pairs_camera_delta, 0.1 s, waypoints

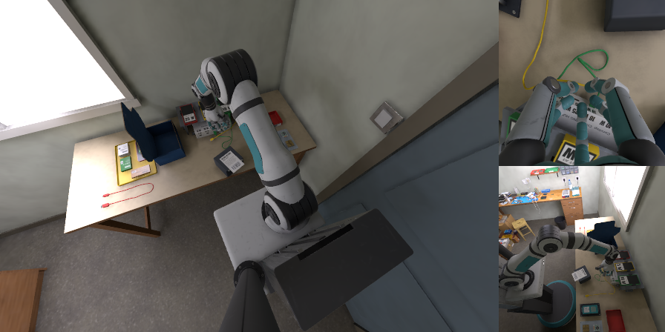R -161 -222 954, 20 49 85, -96 -7 27, 27, tips 0 -22 147, 20 -7 147, 13 17 146, -13 18 146, -21 -7 146. Base. Camera 1692, 0 -46 -89

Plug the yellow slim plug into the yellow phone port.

position x=+15 y=+7 z=+2 rotation rx=+0.0 ry=-4.2 rz=-11.4 grip=+1 thumb thumb_x=+0 thumb_y=+0 thumb_z=+0 index index_x=+0 index_y=+0 index_z=+0 middle middle_x=+1 middle_y=+1 middle_z=+0 ring ring_x=-1 ring_y=+1 ring_z=+1 little little_x=-1 little_y=+0 little_z=+1 | base forward=+0 left=+1 turn_left=+0.0
